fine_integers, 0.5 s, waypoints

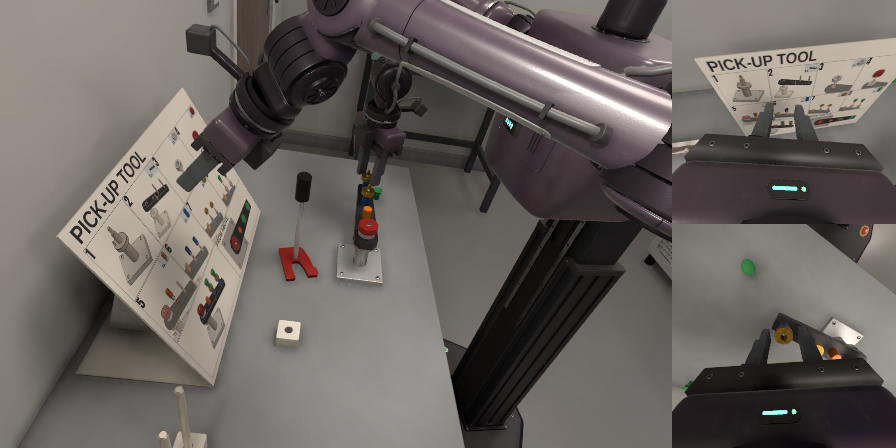R 344 -139 123, 0 0 -100, -43 90 0, 39. L 649 141 282, 57 -21 -79, -35 -94 0, 30. Base. Camera 569 608 584, -18 -77 -62, -98 11 14
34445,-13862,12309,-6888,30638,-32,3907,64924,14112,28209,28310,-5073,9602,2956,0,0,0

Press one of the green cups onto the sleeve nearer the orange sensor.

34966,-14324,14474,-8709,30516,-147,3907,64926,14111,28233,28305,-5072,9621,2956,-20,-1,0
